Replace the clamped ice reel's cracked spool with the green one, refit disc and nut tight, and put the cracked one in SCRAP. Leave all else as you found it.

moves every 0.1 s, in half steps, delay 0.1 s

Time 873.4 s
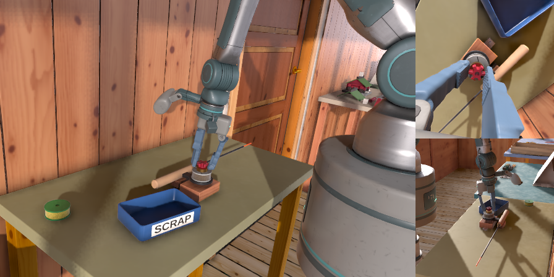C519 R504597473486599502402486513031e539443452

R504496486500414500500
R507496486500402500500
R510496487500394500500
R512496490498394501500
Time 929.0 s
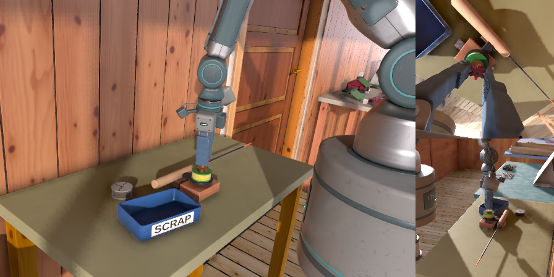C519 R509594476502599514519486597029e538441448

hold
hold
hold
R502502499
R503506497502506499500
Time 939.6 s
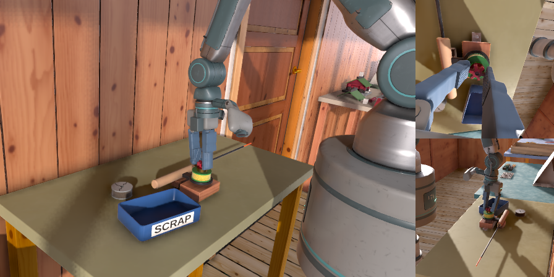C519 R510597468509599489565486425030e537446453

R489496496502608499500
R489496499500608500500
R490496501500606500500
R490496503500606500500
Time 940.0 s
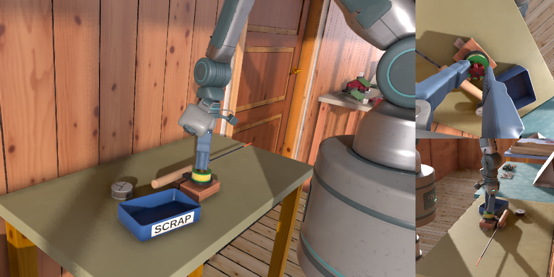C519 R507597468497599486480486403030e538445455

R492496507500606500500
R494496508502606499500
R497496508502606499500
R499496508502604499500
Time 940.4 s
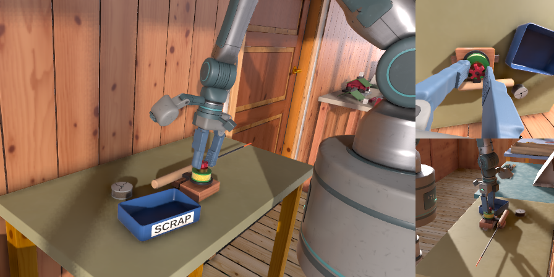C519 R504597470488599493416486448031e540444454

R502496509502592499500
R505496506502582499500
R505496506502574499500
R507496502502562499500
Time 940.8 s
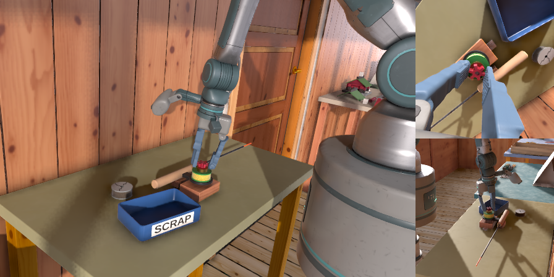C519 R504597473486599502402486514031e539443453

R507496502502552499500
R508496501500548497500
R508496501500546497500
R508496501500546497500
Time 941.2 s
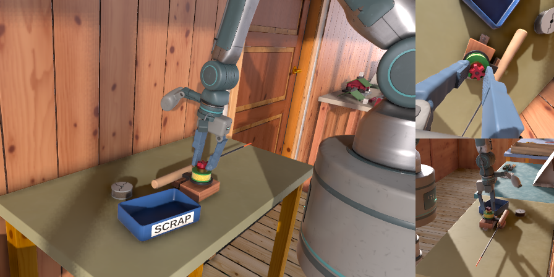C519 R504597474487599507415485551031e539443452

R508496501500548497500
R508496501500550497500
R508496501499550498500
R510496499499552498500
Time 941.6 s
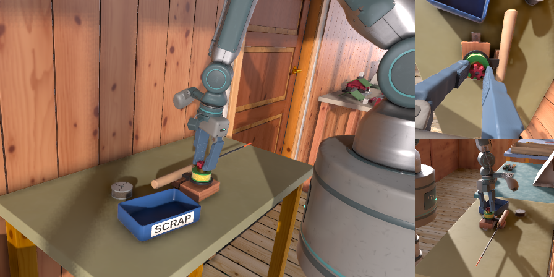C519 R505597475491599511440486579031e538443450

R510496499500560497500
R509496498500552497500
R506496498500526500500
hold
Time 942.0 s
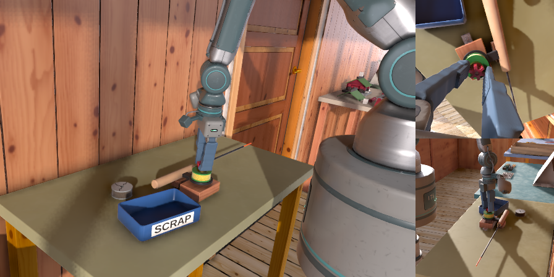C519 R507597476496599514474486595031e537443449

hold
hold
R502496496500500500514
hold
hold
